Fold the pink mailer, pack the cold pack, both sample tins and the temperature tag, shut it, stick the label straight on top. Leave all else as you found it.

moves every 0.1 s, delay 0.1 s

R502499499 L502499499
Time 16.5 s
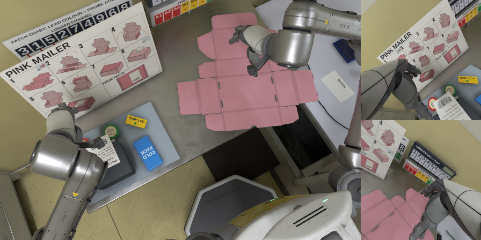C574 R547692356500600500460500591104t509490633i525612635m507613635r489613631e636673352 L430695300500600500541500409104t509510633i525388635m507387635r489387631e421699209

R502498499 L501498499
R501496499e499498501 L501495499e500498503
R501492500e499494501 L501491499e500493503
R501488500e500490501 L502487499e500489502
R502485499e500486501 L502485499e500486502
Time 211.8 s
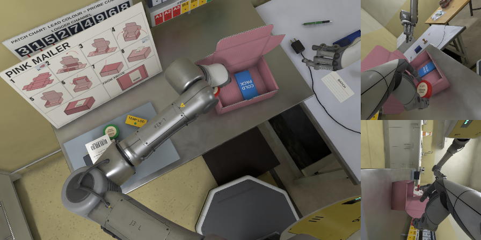C574 R605706366428552546438480424031t513518634i517584635m507547580r489543572e717648315 L528713341495599510409499458030t513481634i517419635m507451567r489454560e454665257

L548504528501504500500t501480496
L548504528501504500500t501480496
L548504529501504500500t501480496
L537503523501503500500t501480496
L519501511t501480496
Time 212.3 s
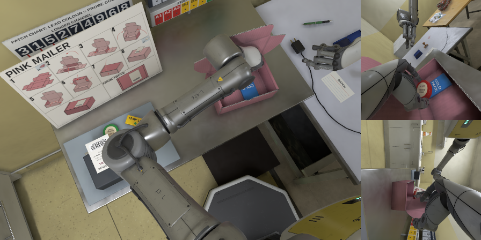C574 R605706366428552546438480424031t513518634i517584635m507547580r489543572e717648315 L554716356495599510406499465030t513481634i517419635m507451567r489454560e473669279

L503499501t501480496
L497498497501500499500t501480496
Lt501480496
Lt501480496
Lt501480496
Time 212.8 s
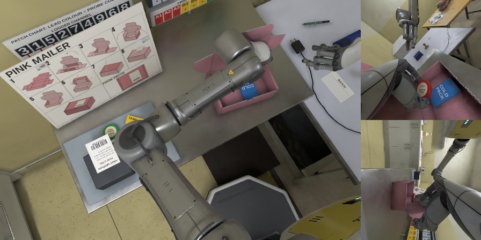C574 R604706366428552546438480424031t513518634i517584635m507547580r489543572e717648315 L558716359496599511406500467030t513481634i517419635m507451567r489454560e477669282

Lt501480496
Lt501480496
L498499498t501480496
Lt501480496
Lt501480496
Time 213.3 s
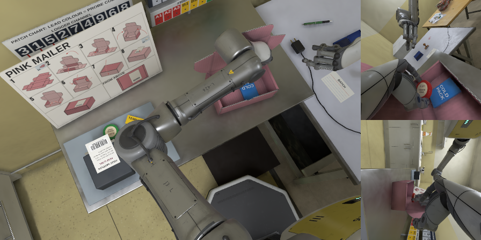C574 R605706366428552546438480424031t513518634i517584635m507547580r489543572e717648315 L558716359496599511406500467030t513481634i517419635m507451567r489454560e477669282

Lt501480496
Lt501480496
L499500499501500500500t501480496
L499505499506500502500t501480496
L499512499510500503500t501480496
L499521499509500503500t501480496
L499527499505500502500t501480496
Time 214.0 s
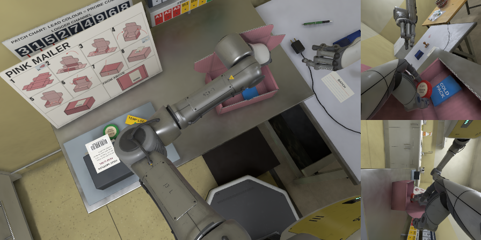C574 R605706366428552546438480424031t513518634i517584635m507547580r489543572e717648315 L558719360494598518406500467030t513481634i517419635m507451567r489454560e477671280

L500531499t501480496
L500530499t501480496
L499523498501500500500t501480496
L499513498t501480496
Lt501480496
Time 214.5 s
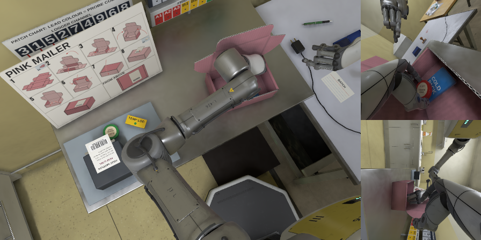C574 R605706366428552546438480424031t513518634i517584635m507547580r489543572e717648315 L558733360492597522406500467030t513481634i517419635m507451567r489454560e480679277

L500501498t501480496
Lt501480496
Lt501480496
Lt500485498i501514498
L499499499t500495499i500505499
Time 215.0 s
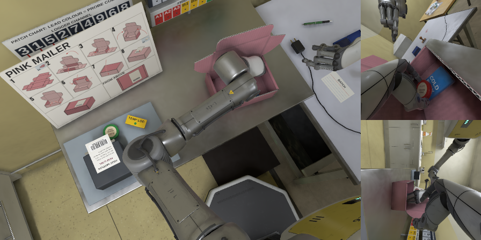C574 R605706366428552546438480424031t513518634i517584635m507547580r489543572e717648315 L558735360492597523406500467030t513481634i517419635m507451567r489454560e481680276

L499498499t500501500i500499500
L499497499
L500492498
L501475494t500501500i500499500
L501456490t499503500i500497500
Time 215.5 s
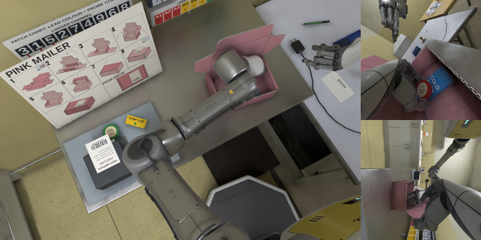C574 R605706366428552546438480424031t513518634i517584635m507547580r489543572e717648315 L558734360492597523406500467033t513483634i517417635m507451567r489454560e480679276

L495449485500501500500t499506500i500493500m500501504r500501503
L486454481499502500500t499507500i500491500m500501506r500501506
L470469477498502499500m500500506r500501506
L457484475497503499500i500497500m500500507r500501506
L449493474496503499500m500500506r500501505
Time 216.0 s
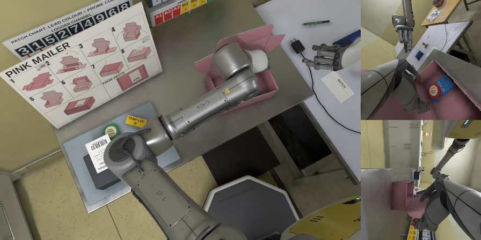C574 R605706366428552546438480424031t513518634i517584635m507547580r489543572e717648315 L552713353492597523405500468044t512490634i517408635m507452573r489455565e469670274

L448496474496503499500m500501505r500501504
L449497474496504499500
L449497474496504500500
L448497475497503500500
L448498476497503499500
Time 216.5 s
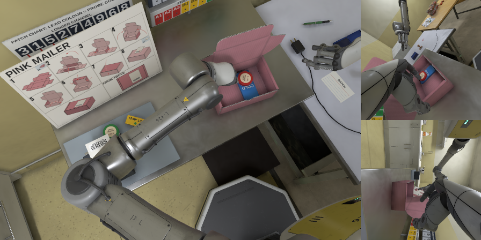C574 R605706366428552546438480424031t513518634i517584635m507547580r489543572e717648315 L527711340495598518403500474045t512491634i517407635m507453580r489456571e452660257

L447498478496504499500
L446499480496504499500
L445500481496504499500
L445500482496504500500
L446499482496505500500
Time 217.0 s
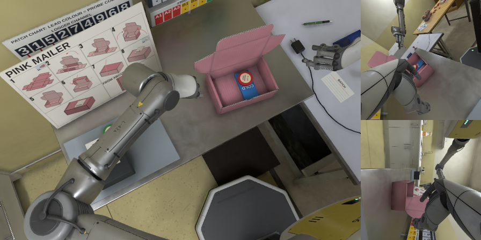C574 R605706366428552546438480424031t513518634i517584635m507547580r489543572e717648315 L500710329498599513402500481045t512491634i517407635m507453580r489456571e442650241

L446500482496505499500
L446501482496504499500
L445500483496504500500e496489492
L445500483496504500500e497490496
L445500482496504500500e498493499
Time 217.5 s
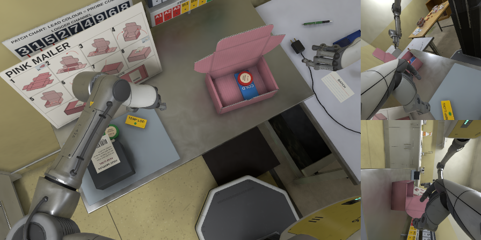C574 R604706366428552546438480424031t513518634i517584635m507547580r489543572e717648315 L473710320500600508401501488045t512491634i517407635m507453580r489456571e438643232

L446500482496504500500e499496502
L447502482496504500500e500498505
L456513485496504500500
L467526489497503500500
L481537493
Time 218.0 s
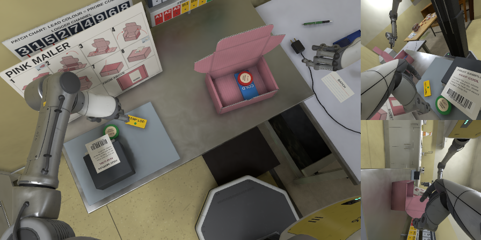C574 R604706366428552546438480424031t513518634i517584635m507547580r489543572e717648315 L447713312502600502400502496045t512491634i517407635m507453580r489456571e438642231

L492540496
L499528498
hold
hold
hold
